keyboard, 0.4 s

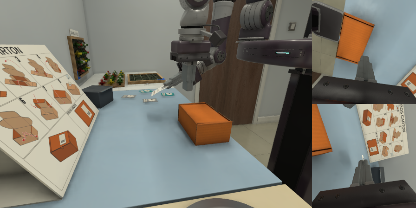R 43 137 593, -84 43 -34, -45 -89 -1, 0. L 90 112 469, -1 100 7, -94 1 -33, 0. Base. Camera 258, -1 34 94, 100 2 0

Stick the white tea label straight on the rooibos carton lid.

R> d89 r6 s66 q7 l6 x1
